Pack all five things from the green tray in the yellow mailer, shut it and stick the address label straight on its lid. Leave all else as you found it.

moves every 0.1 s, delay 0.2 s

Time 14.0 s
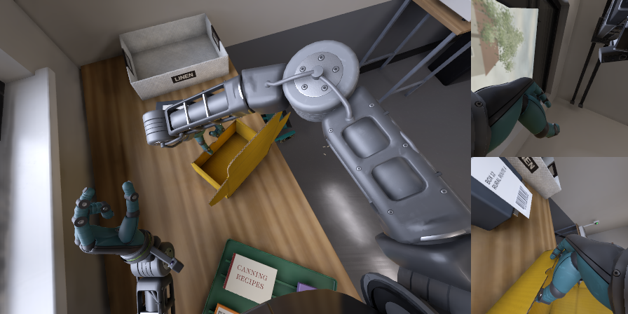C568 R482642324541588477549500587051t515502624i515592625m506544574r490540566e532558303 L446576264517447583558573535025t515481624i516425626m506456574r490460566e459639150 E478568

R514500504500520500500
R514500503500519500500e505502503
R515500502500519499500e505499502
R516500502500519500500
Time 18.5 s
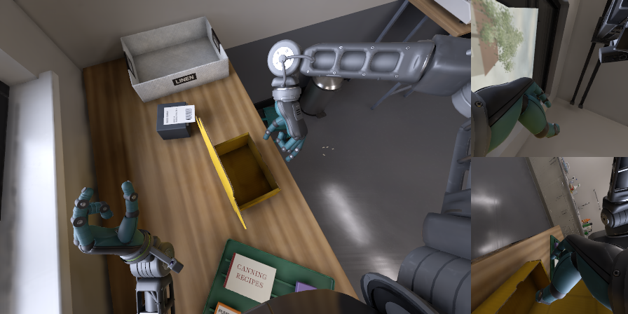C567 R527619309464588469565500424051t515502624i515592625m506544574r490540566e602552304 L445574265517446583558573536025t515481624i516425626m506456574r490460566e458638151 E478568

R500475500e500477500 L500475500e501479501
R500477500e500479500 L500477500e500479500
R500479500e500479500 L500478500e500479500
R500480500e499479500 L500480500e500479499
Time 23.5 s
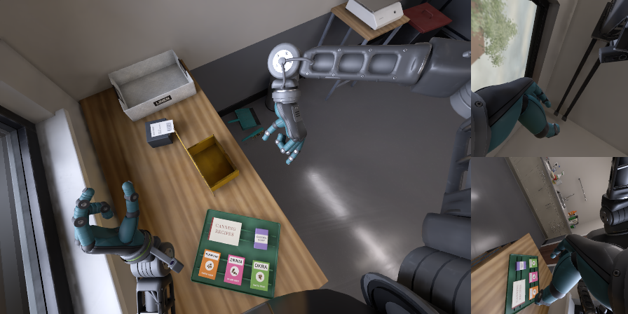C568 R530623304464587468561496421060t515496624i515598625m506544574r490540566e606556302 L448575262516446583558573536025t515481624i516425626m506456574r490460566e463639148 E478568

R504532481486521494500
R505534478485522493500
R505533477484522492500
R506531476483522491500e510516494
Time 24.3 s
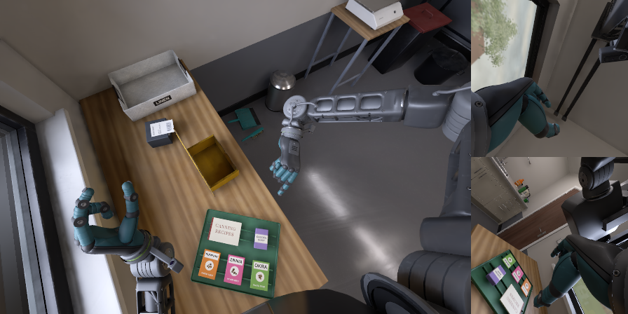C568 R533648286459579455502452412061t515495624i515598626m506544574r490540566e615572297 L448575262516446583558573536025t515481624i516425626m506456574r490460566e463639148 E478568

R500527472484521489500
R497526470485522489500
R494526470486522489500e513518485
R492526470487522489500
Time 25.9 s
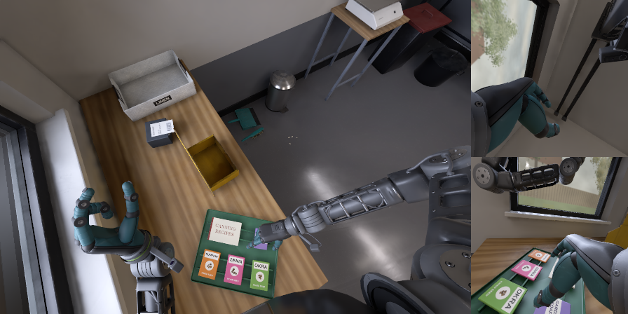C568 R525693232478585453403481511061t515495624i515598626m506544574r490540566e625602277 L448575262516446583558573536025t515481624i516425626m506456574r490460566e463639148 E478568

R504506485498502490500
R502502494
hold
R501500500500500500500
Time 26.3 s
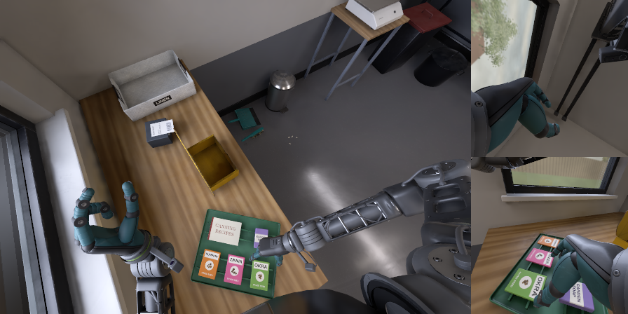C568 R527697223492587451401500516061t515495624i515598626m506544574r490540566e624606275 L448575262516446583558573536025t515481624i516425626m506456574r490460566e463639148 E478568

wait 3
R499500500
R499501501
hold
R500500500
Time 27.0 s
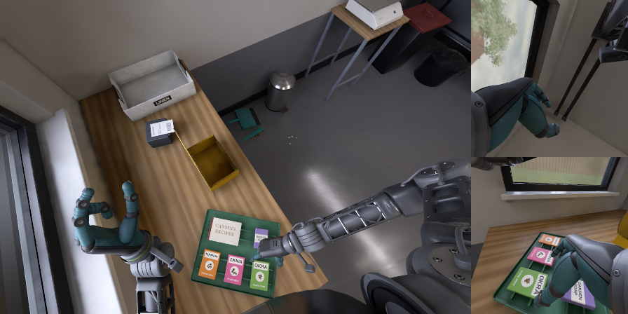C568 R527697223492587451401500516061t515495624i515598626m506544574r490540566e624606275 L448575262516446583558573536025t515481624i516425626m506456574r490460566e463639148 E478568

hold
hold
R500503497
R499506493
R498510487
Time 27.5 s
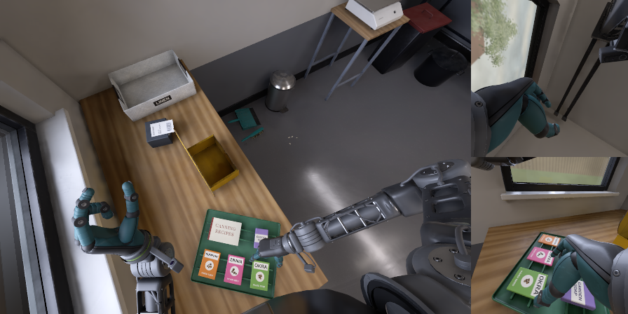C568 R527697223492587451401500516061t515495624i515598626m506544574r490540566e624606274 L448575262516446583558573536025t515481624i516425626m506456574r490460566e463639148 E478568

R498514483
R498518479500499500500
R497520478
R497521482
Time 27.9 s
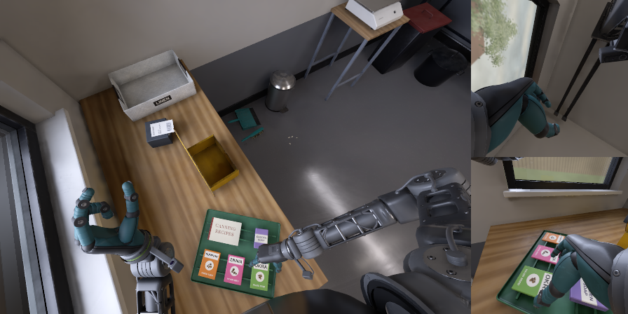C568 R527703216492587451401500515061t515495624i515598626m506544574r490540566e623612269 L448575262516446583558573536025t515481624i516425626m506456574r490460566e463639148 E478568

R499520486
R499517492
R499513496
R499509499
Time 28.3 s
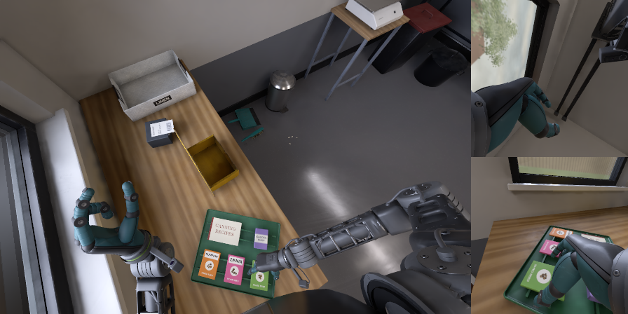C568 R526712210492587451401500515061t515495624i515598626m506544574r490540566e621619264 L448575262516446583558573536025t515481624i516425626m506456574r490460566e463639148 E478568

R501506500
R500503500
hold
hold
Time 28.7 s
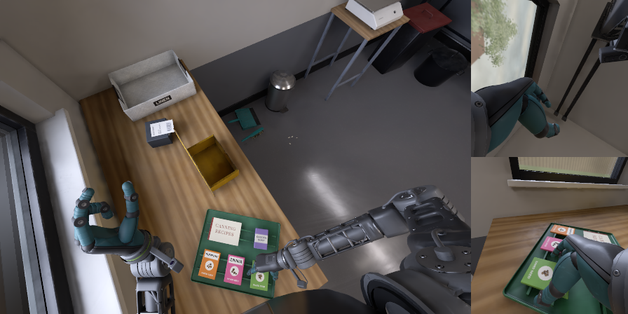C568 R526714210492587451401500515061t515495624i515598626m506544574r490540566e620621263 L448575262516446583558573536025t515481624i516425626m506456574r490460566e463639148 E478568

hold
R500501500
R501502500
R500504500
R500504500
R500504500
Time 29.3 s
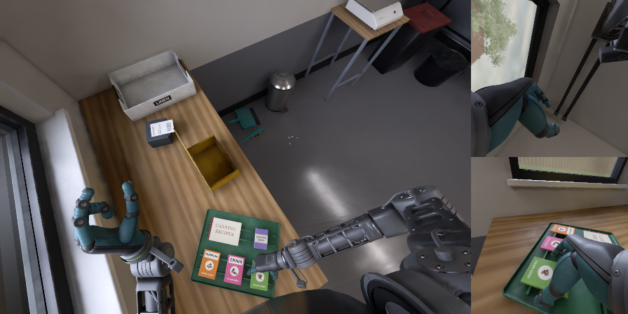C568 R526715210492587451401500515061t515495624i515598626m506544574r490540566e619621263 L448575262516446583558573536025t515481624i516425626m506456574r490460566e463639148 E478568

R501504500
R500504500
R500504500
R500500500
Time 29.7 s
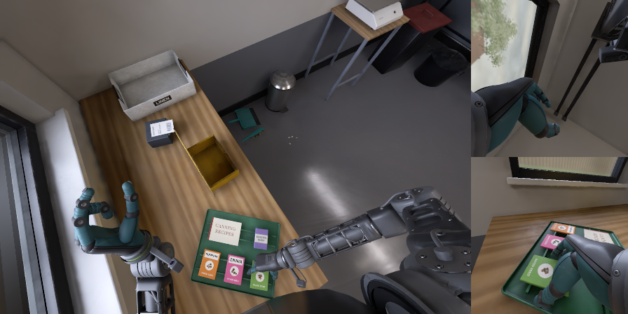C568 R526717210492587451401500515061t515495624i515598626m506544574r490540566e619622262 L448575262516446583558573536025t515481624i516425626m506456574r490460566e463639148 E478568

hold
hold
hold
hold
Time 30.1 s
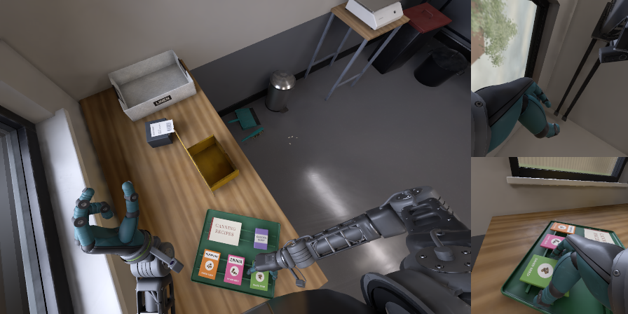C568 R526717210493587451401500515061t515495624i515598626m506544574r490540566e619622262 L448576262516446583558573536025t515481624i516425626m506456574r490460566e463639148 E478568

hold
R500498501
R500497501500499500500t499506500i500495500
Rt500506500
R500499500t500506500
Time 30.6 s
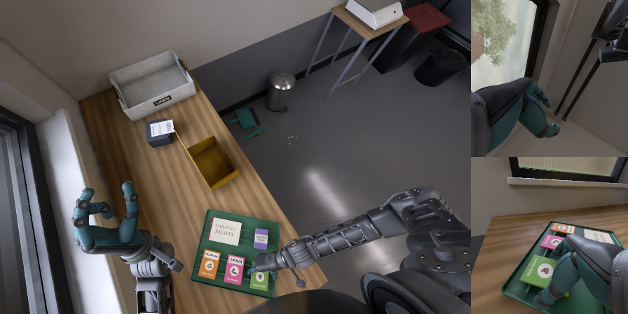C568 R526716210493587451401500515059t515496624i515597626m506544574r490540566e619621263 L448575262516446583558573536025t515481624i516425626m506456574r490460566e463639148 E478568

Rt500505500i500496500
Rt500506500i500496500
Rt500506500i500496500
Rt500505500i500496500
Rt500505500i500496500
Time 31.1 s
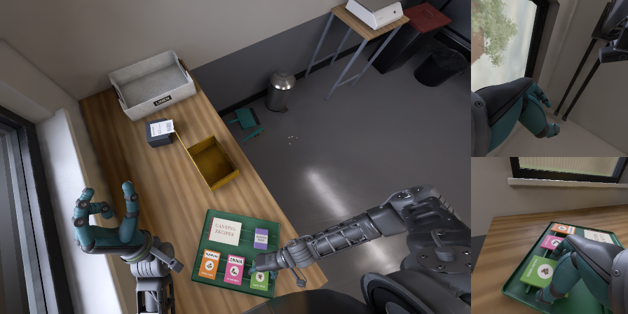C568 R526716210493587451401500514049t515504624i515591626m506544574r490540566e619621263 L448575262516446583558573536025t515481624i516425626m506456574r490460566e463639148 E478568

Rt500505500i500496500
Ri500496500
Rt500501500i500498500
Rt500505500i500494500m500500498r500500498
R500500500t500506500m500500497r500500497
R500497500t500507500i500493500m500500497
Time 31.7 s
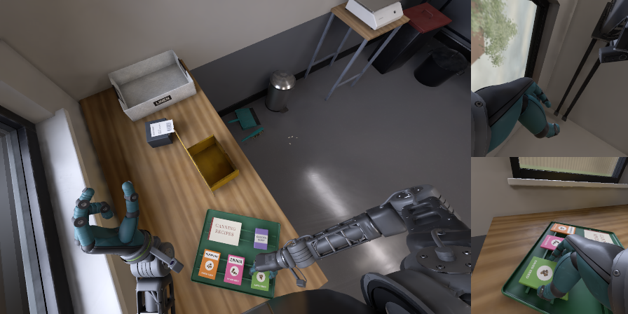C568 R526716210493587451401500514040t515510624i515586626m506544574r490540566e619621263 L448575262516446583558573536025t515481624i516425626m506456574r490460566e463639148 E478568

R500494500t500507500i501493500m500500497r500500497
R500486500t500507499i501493499m500500497r500500497
R499477500m500500497
R500470500m500500497r500500497
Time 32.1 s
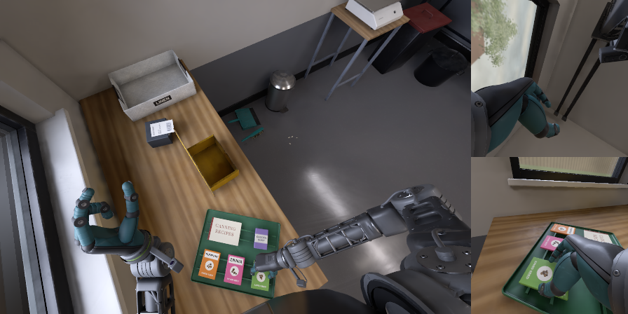C568 R526714210493587451401500514032t515515625i515581626m506544570r490540562e620620264 L448575262516446583558573536025t515481624i516425626m506456574r490460566e463639148 E478568

R500468500i500494500m500500497
R500474500m500500497r500501498
R500482500
R500491499
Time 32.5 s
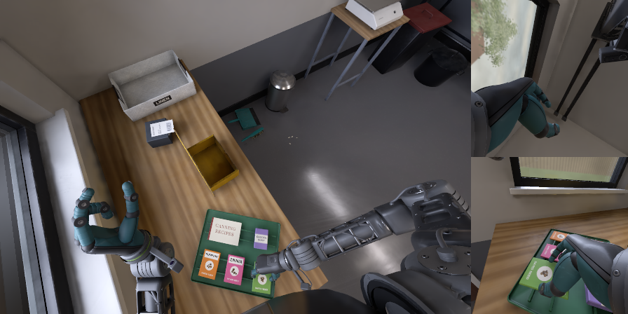C568 R526702210493587451401500514032t515516624i516581625m506544566r490540559e624614266 L448575262516446583558573536025t515481624i516425626m506456574r490460566e463639148 E478568

Rr500501499
hold
hold
hold
R500500504
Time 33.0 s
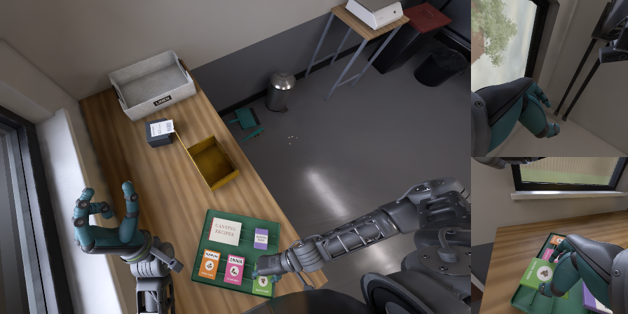C568 R526698210493587451401500514032t515516624i515581626m506544565r490542558e624613266 L448575262516446583558573536025t515481624i516425626m506456574r490460566e463639148 E478568

R501499510t500500501i500500501m500500502r500500501
R503498517t500488501i500510500m500500506r500499505
R504498521500501500500t500481500i500517499m500499508r500498507
R504498524t500482499m500500506r500498507
R503498523t500489499m500500504
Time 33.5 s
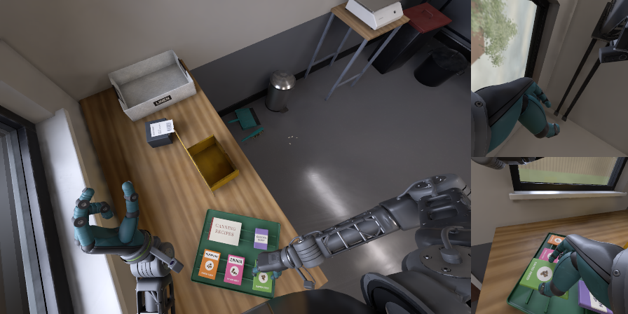C568 R526698215493587451401500514040t515510625i515586626m506544569r490541561e625610270 L448575262516446583558573536025t515481624i516425626m506456574r490460566e463639148 E478568

R502498519i500503500r500500502
R502499513
hold
R501500502
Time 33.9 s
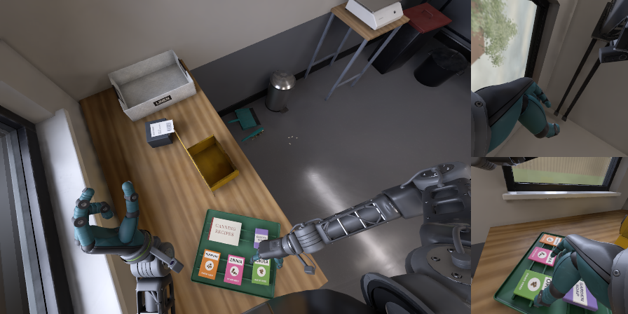C568 R527697223492587451401500515061t515495624i515598625m506543574r490540566e624605275 L448575262516446583558573536025t515481624i516425626m506456574r490460566e463639148 E478568

hold
hold
R500503497
R500506494
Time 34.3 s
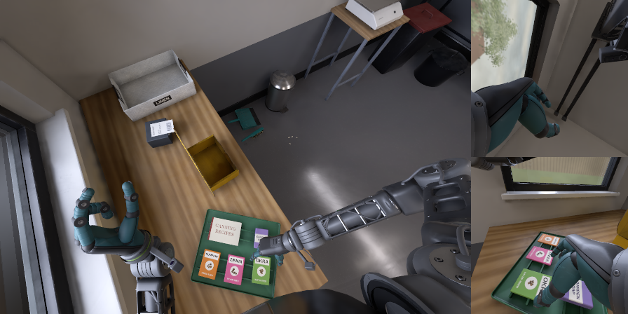C568 R528697225493587451401500515061t515495624i515599625m506543574r490540566e624605275 L448575262516446583558573536025t515481624i516425626m506456574r490460566e463639148 E478568

R500511490
R501516488
R500521485500499500500
R500524485
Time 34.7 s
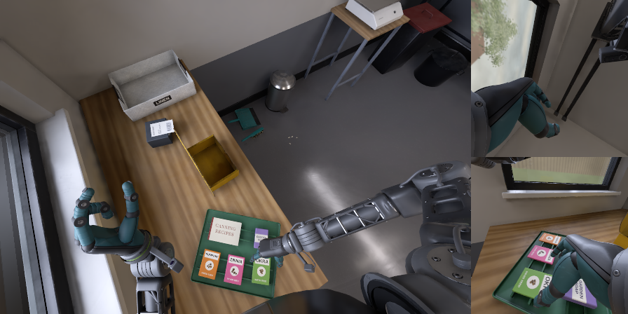C568 R528700222493587451401500515061t515495624i515599625m506543574r490540566e624609272 L448575262516446583558573536025t515481624i516425626m506456574r490460566e463639148 E478568

R500523488
R501521491
R501517495
R500513497
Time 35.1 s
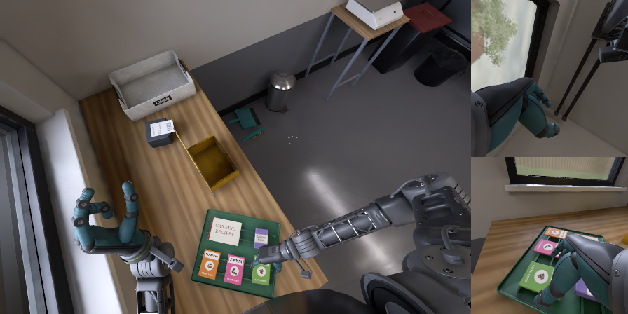C568 R528710216493587450401500514061t515495624i515599625m506543574r490540566e621616268 L448575262516446583558573536025t515481624i516425626m506456574r490460566e463639148 E478568

R500509500
R500506500
hold
hold
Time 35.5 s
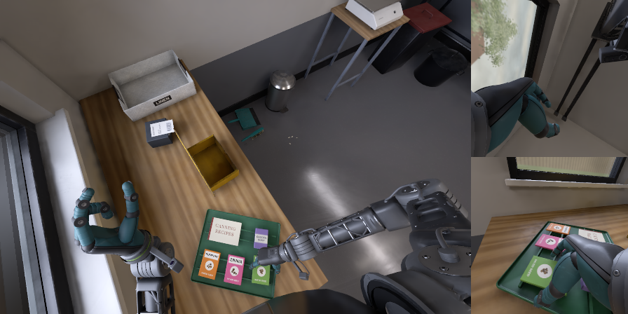C568 R528715215493587450401500514061t515495624i515599625m506543574r490540566e620618266 L448575262516446583558573536025t515481624i516425626m506456574r490460566e463639148 E478568

Rt500506500i500494500
hold
Rt500506500i500495500
Rt500506500i500495500
Rt500506500i500495500
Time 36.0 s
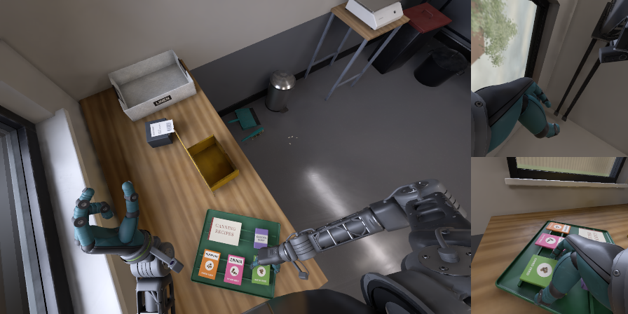C568 R528716215493587451401500514052t515501624i515593625m506543574r490540566e620618266 L448575262516446583558573536025t515481624i516425626m506456574r490460566e463639148 E478568

Rt500506500i500495500
Rt500505500i500495500
Rt500505500i500495500
Rt500505500i500495500
Rt500504500i500495500
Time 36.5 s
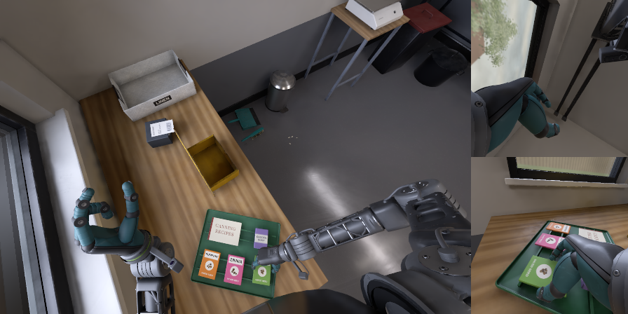C568 R528716215493587451401500514041t515508624i515586625m506543574r490540566e620618266 L448575262516446583558573536025t515481624i516425626m506456574r490460566e463639148 E478568

Rt500504500i500495500
Rt500503500i500495500
Rt500503500i500495500
Rt500499500i499500500
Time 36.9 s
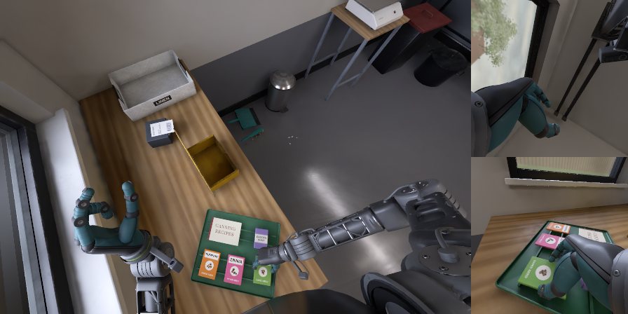C568 R528716215493587451401500514034t515513624i515580625m506543574r490540566e620618266 L448575262516446583558573536025t515481624i516425626m506456574r490460566e463639148 E478568

Rt500504500i500496500m500500499r500500499
Rt500507499i500493499m500500497r500500497
hold
R500498500m500500497r500500497
R500494500m500500497r500500497
R500485500m500500497
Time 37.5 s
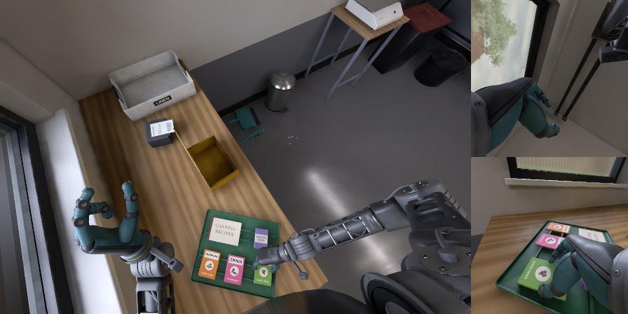C568 R528715215493587451401500514033t515513624i515579625m506544572r490540564e620618266 L448575262516446583558573536025t515481624i516425626m506456574r490460566e463639148 E478568

R500476500m500500497r500500497
R500470500
R500469500m500500497r500501498
R500474500
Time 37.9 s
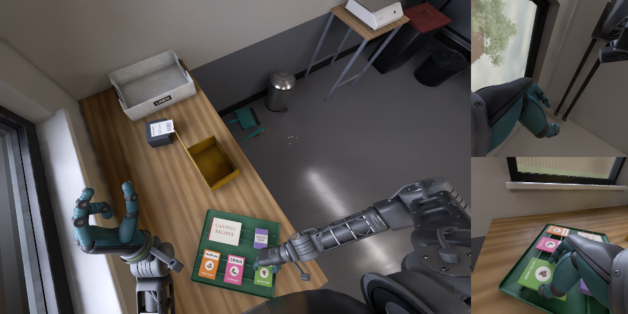C568 R528708215493587451401500514033t515513624i515579625m506544568r490540560e623614267 L448575262516446583558573536025t515481624i516425626m506456574r490460566e463639148 E478568

R500482500e503491506
R499491500m500501498r500501499
hold
hold
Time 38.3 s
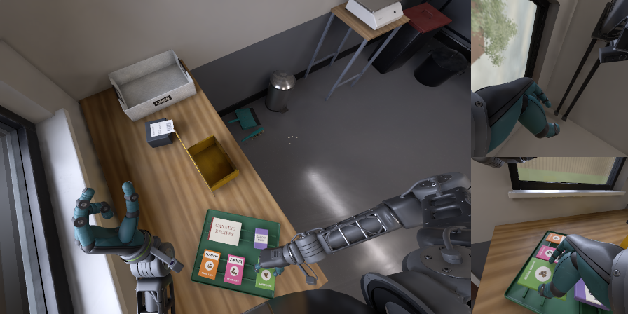C568 R528699215493587451401500514033t515513624i515579625m506544566r490541559e626610269 L448576262516447583558573536025t515481624i516425626m506456574r490460566e463639148 E478568

hold
R498498505500501500500
R495496511500502500500
R490494521500505500500
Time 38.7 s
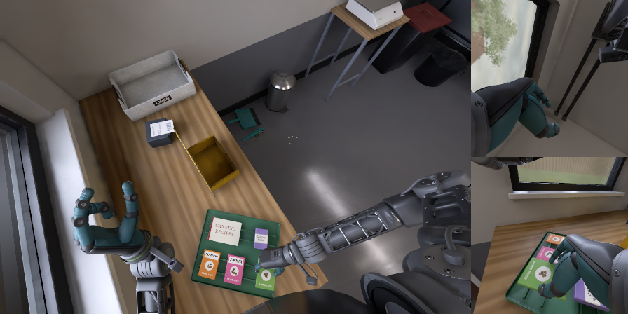C568 R528698216493587451401500515033t515513624i515579625m506545564r490542558e625609270 L448575262516446583558573536025t515481624i516425626m506456574r490460566e463639148 E478568

R486491529501507500500
R484489537501509499500
R483487544501512499500
R484487548501514499500
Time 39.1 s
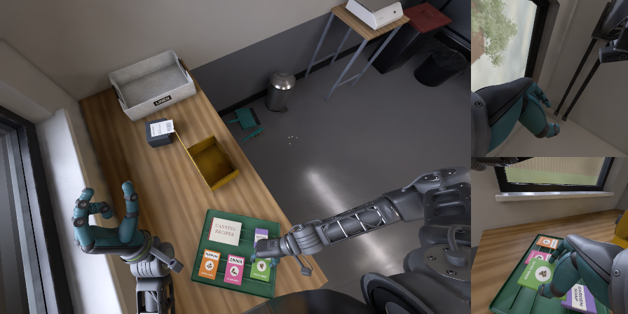C568 R522694227489587452403501524033t515513624i515579625m506545564r490542558e625607272 L448575262516446583558573536025t515481624i516425626m506456574r490460566e463639148 E478568

R486488548502514500500
R487489550502515500500
R488490550502516499500
R489493551502516499500
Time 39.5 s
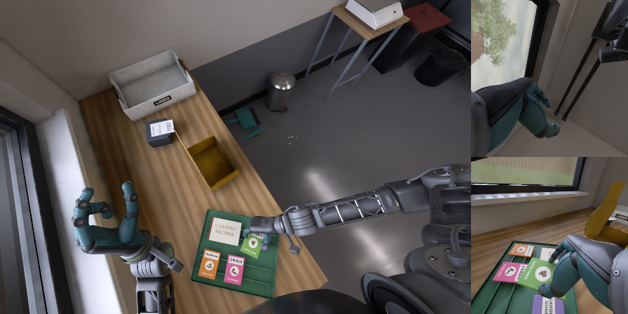C568 R515689248480588457410501544033t515513624i515579625m506545564r490542558e627604273 L448575262516446583558573536025t515481624i516425626m506456574r490460566e463639148 E478568

R488495551502515499500e496500505
R487496551501515499500e492503508
R485497550501514500500e490506508
R483500548502513500500
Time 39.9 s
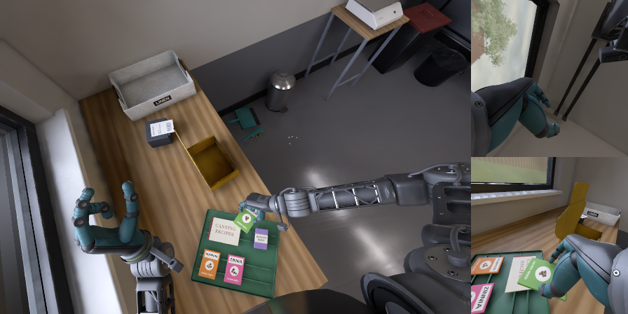C568 R510686270472589464422501563033t515513624i515579625m506545564r490542558e625605275 L448575262516446583558573536025t515481624i516425626m506456574r490460566e463639148 E478568

R480502548502511499500
R477503547501510499500
R474504547501509499500
R472505544501507500500
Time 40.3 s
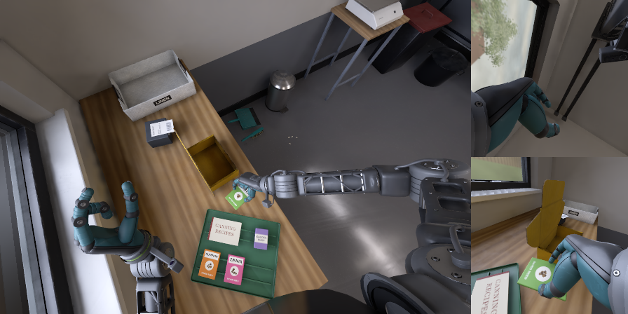C568 R501687291468590471434501575033t515513624i515579625m506545564r490542558e618609279 L448575262516446583558573536025t515481624i516425626m506456574r490460566e463639148 E478568

R470506543501506500500e467510517
R468506541501505500500
R466507540501504500500
R467509537
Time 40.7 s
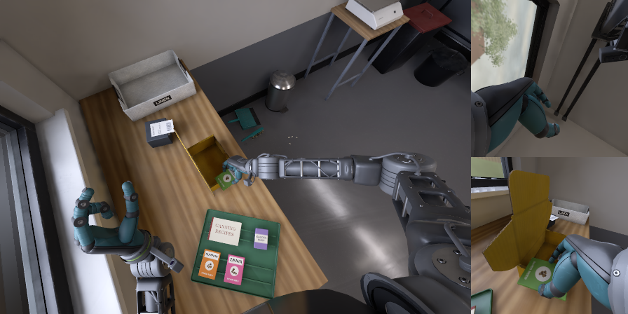C568 R488689309465590474441500581033t515513624i515579625m506545564r490542558e604614285 L448575262516446583558573536025t515481624i516425626m506456574r490460566e463639148 E478568

R468511534501502500500
R473517527
R477524518
R484530512
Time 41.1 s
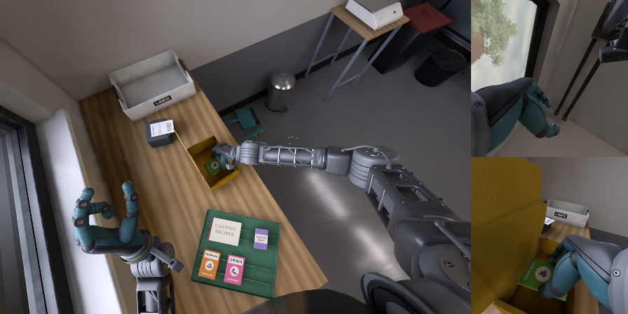C568 R475695323465590476443500582033t515513624i515579625m506545564r490542558e587617290 L448575262516446583558573536025t515481624i516425626m506456574r490460566e463639148 E478568

R489533506e472510497
R494535502500501499500e476510495
R495532501e477509494
R497526500
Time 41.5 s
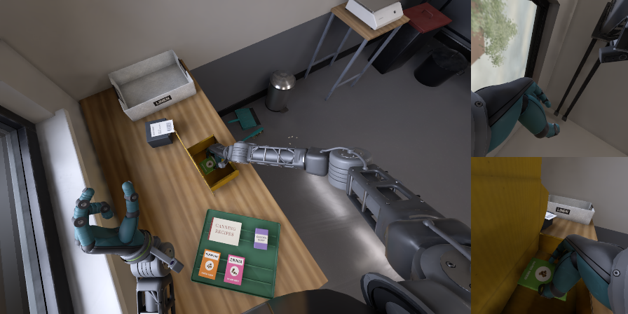C568 R469708327465590476444500583033t515513624i515579625m506545564r490542558e575621290 L448576262516446583558573536025t515481624i516425626m506456574r490460566e463639148 E478568

R498519500
R500513500
R500507500r500501499
R500503500t500502500i500499500m500499503r500500501
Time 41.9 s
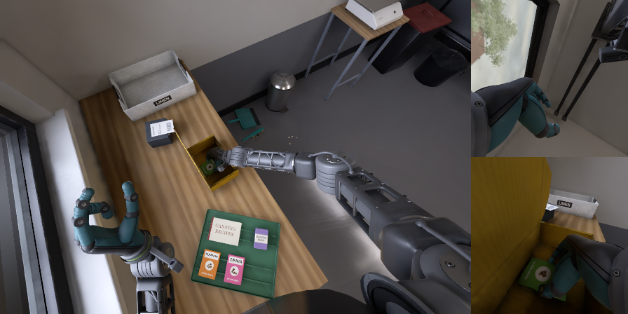C568 R468717326465591476444500583033t515513624i515579625m506545564r490542558e568624288 L448575262516446583558573536025t515481624i516425626m506456574r490460566e463639148 E478568

R500501501t500493501i500508501m500499507r500499505
Rt500487500i500515500m500499508
Rt500486500i500515500m500500506r500499506
Rm500500504r500499504
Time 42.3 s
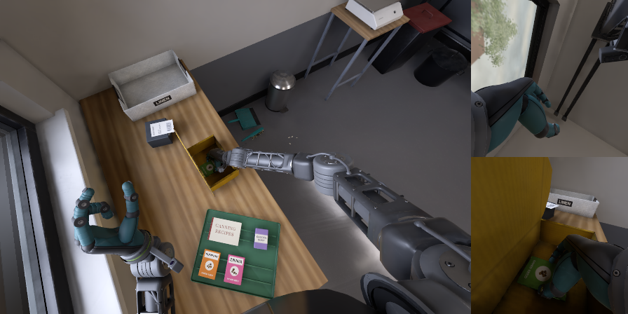C568 R468718327465591476444500583042t515508625i515586626m506543570r490541562e568624287 L448575262516446583558573536025t515481624i516425626m506456574r490460566e463639148 E478568

hold
Rt500499500
R500499500
R500496500
R501492500
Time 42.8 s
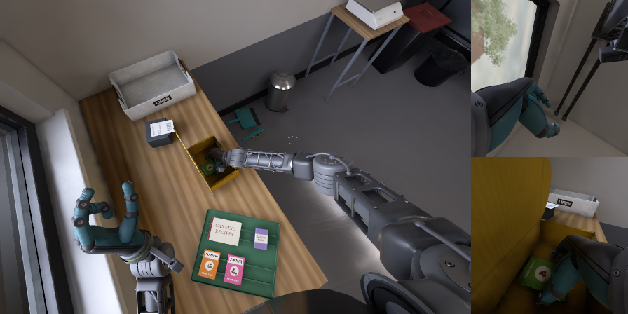C568 R468718327465591476444500583055t515499624i515595626m506543574r490540566e568624287 L448575262516446583558573536025t515481624i516425626m506456574r490460566e463639148 E478568

R502484500
R504475499
R507466498500499501500
R511462496500498501500
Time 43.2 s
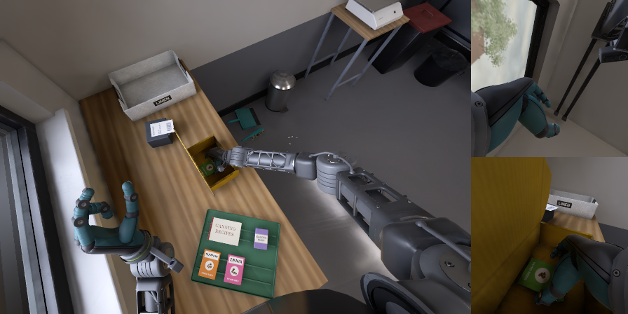C568 R469713326465591476444500583055t515499624i515595626m506543574r490540566e573623289 L448575262516446583558573536025t515481624i516425626m506456574r490460566e463639148 E478568

R516463490499496500500
R521468483499492500500e534476511
R527477475499488501500e535472511
R531483469498485501500t500496500i500504500
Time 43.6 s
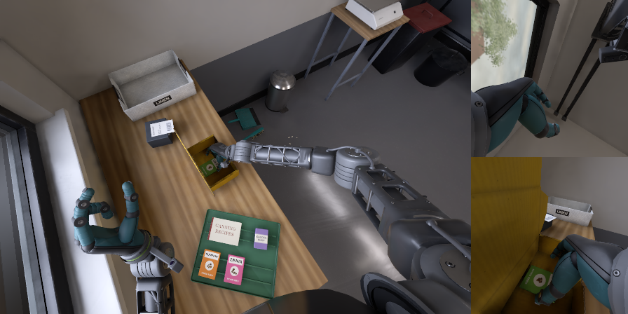C568 R474697323466590474440500580055t515499624i515595626m506543574r490540566e587616292 L448575262516447583558573536025t515481624i516425626m506456574r490460566e463639148 E478568

R532489462498484501500
R531492459498483501500
R528496455497483501500
R524498454498483501500
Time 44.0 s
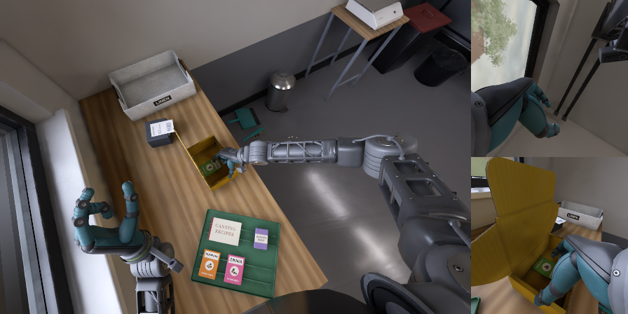C568 R488691309471590467425500566061t515495624i515599626m506543574r490540566e601604294 L448575262516446583558573536025t515481624i516425626m506456574r490460566e463639148 E478568

R519502452498484501500
R515505450498485501500e502489504
R511506449498486501500e500496502
R508508448498488500500e501505497
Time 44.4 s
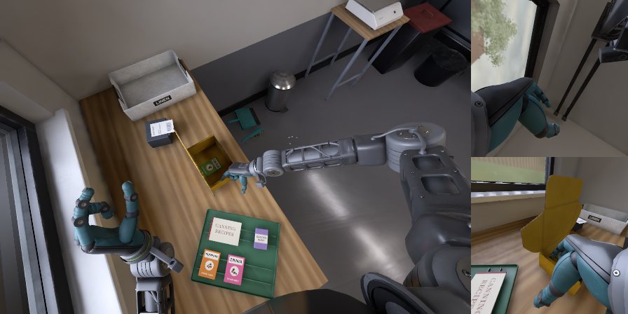C568 R498690289479588458411500546061t515495624i515599626m506543574r490540566e605598296 L448575262516446583558573536025t515481624i516425626m506456574r490460566e463639148 E478568

R504509446499489500500
R501509446499490501500
R500509447499491501500
R499508447499493500500
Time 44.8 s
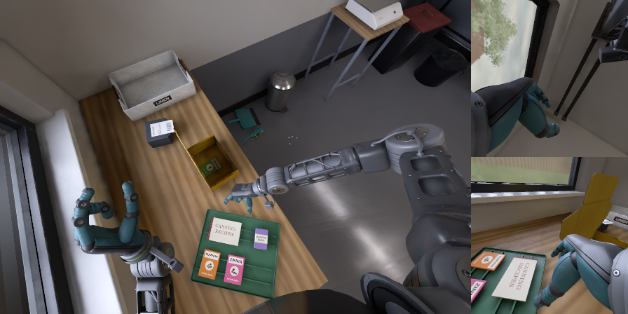C568 R501694267486588454405500530061t515495624i515599626m506543574r490540566e606603292 L448575262516446583558573536025t515481624i516425626m506456574r490460566e463639148 E478568

R498507446499494500500
R499506448499494500500
R499504455500495500500
R499502461500496501500
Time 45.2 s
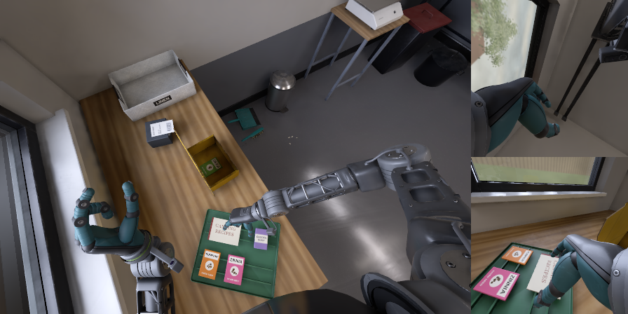C568 R501697244490587451402500520061t515495624i515599626m506543574r490540566e607614284 L448576262516446583558573536025t515481624i516425626m506456574r490460566e463639148 E478568

R500501471
R500501482500498500500
R500500492
hold
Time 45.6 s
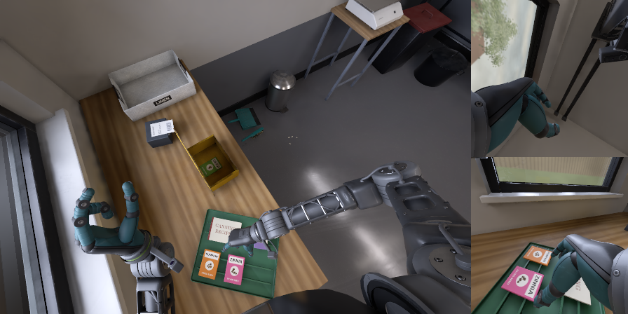C568 R501698229492587451401499515061t515495624i515599626m506543574r490540566e607620278 L448576262516446583558573536025t515481624i516425626m506456574r490460566e463639148 E478568

hold
hold
R499503497
R499506492499501500500
